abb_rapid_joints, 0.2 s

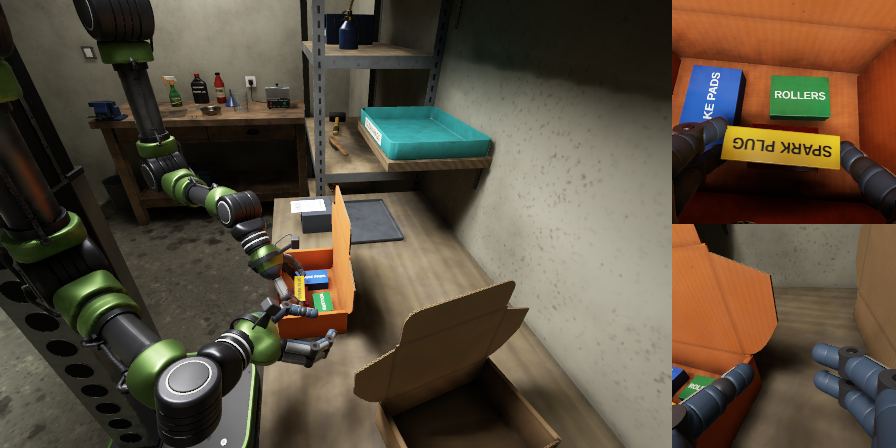R joints 43 -11 102 76 -107 12, 476 -285 141, 87 37 -34, 38 -92 -3, 44, tips 0 -31 145, 12 30 147, -12 30 147. L joints -47 -5 102 10 -49 122, 440 -107 62, 53 0 -85, 0 -100 0, 80, tips 0 47 145, 12 -50 147, -12 -50 147. Torso joints 736. Base. Camera 453 -649 599, 12 83 -55, 99 -13 1
T_ROB_R: MoveAbsJ [42.8,-10.7,102.3,76.0,-107.0,11.7], vmax, fine, tool0;
T_ROB_R: g_MoveTo 44.3;
T_ROB_R: Set_thumb [0.0,-31.4,145.4];
T_ROB_R: Set_index [11.5,29.7,146.9];
T_ROB_R: Set_middle [-11.5,30.2,146.8];
T_ROB_L: MoveAbsJ [-47.0,-4.6,102.5,10.5,-49.3,121.9], vmax, fine, tool0;
T_ROB_L: g_MoveTo 79.8;
T_ROB_L: Set_thumb [0.0,47.3,145.3];
T_ROB_L: Set_index [11.5,-49.5,146.6];
T_ROB_L: Set_middle [-11.5,-49.8,146.7];
Set_torso [736.2];
Set_base [0.0,0.0,0.0];

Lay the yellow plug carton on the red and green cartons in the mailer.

T_ROB_R: MoveAbsJ [42.8,-10.6,102.3,75.9,-107.0,11.8], vmax, fine, tool0;
T_ROB_R: g_MoveTo 44.0;
T_ROB_R: Set_thumb [0.0,-31.7,145.4];
T_ROB_R: Set_middle [-11.5,29.9,147.3];
T_ROB_L: MoveAbsJ [-46.8,-4.6,102.3,10.8,-49.3,121.8], vmax, fine, tool0;
T_ROB_L: g_MoveTo 65.0;
T_ROB_L: Set_thumb [0.0,44.8,145.3];
T_ROB_L: Set_index [11.5,-47.6,147.1];
T_ROB_L: Set_middle [-11.5,-47.8,147.2];
